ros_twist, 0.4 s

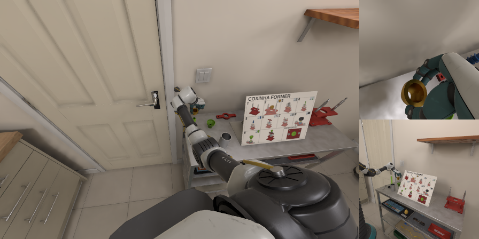R 570 -414 96, 0 0 -100, 33 -95 0, 42, tips 15 16 124, 24 73 125, 6 73 125, -10 42 56, -22 42 51. Base. Head -27 48. Camera 63 -40 698, 59 -30 -75, -45 -89 0

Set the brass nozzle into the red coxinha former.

twist: {linear: {x: -0.093, y: -0.061, z: 0.184}, angular: {x: 0.00, y: -0.01, z: 0.38}}
gripper: {position: 0.027}
thumb: {thumb_x: 0.000, thumb_y: 0.000, thumb_z: 0.000}
index: {index_x: 0.000, index_y: 0.000, index_z: 0.000}
middle: {middle_x: 0.000, middle_y: 0.000, middle_z: 0.000}
ring: {ring_x: 0.000, ring_y: 0.000, ring_z: 0.000}
little: {little_x: 0.000, little_y: 0.000, little_z: 0.000}
cmd_vel: {linear: {x: 0.000, y: 0.000}, angular: {z: 0.000}}
head: {pan: 0.00, tilt: 0.00}
